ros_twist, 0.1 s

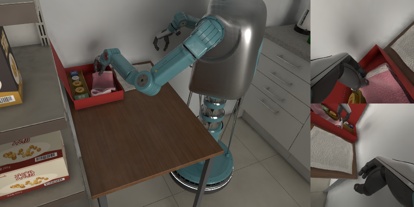R 426 -162 117, 0 -1 -100, 96 26 -1, 28, tips 15 25 124, 21 68 125, 4 68 125. L 638 213 83, 29 5 -96, -85 47 -24, 4, tips 12 -30 125, 21 -48 125, 3 -50 127. Base. Camera -152 1142 827, 32 -70 -63, -89 -45 4

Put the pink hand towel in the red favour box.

right_twist: {linear: {x: 0.000, y: 0.000, z: 0.000}, angular: {x: 0.00, y: 0.00, z: 0.00}}
right_gripper: {position: 0.028}
right_thumb: {thumb_x: 0.000, thumb_y: 0.000, thumb_z: 0.000}
right_index: {index_x: 0.000, index_y: 0.000, index_z: 0.000}
right_middle: {middle_x: 0.000, middle_y: 0.000, middle_z: 0.000}
left_twist: {linear: {x: 0.092, y: -0.075, z: -0.067}, angular: {x: -0.02, y: -0.16, z: -0.01}}
left_gripper: {position: 0.000}
left_thumb: {thumb_x: 0.000, thumb_y: 0.000, thumb_z: 0.000}
left_index: {index_x: 0.000, index_y: 0.000, index_z: 0.000}
left_middle: {middle_x: 0.000, middle_y: 0.000, middle_z: 0.000}
cmd_vel: {linear: {x: 0.000, y: 0.000}, angular: {z: 0.00}}
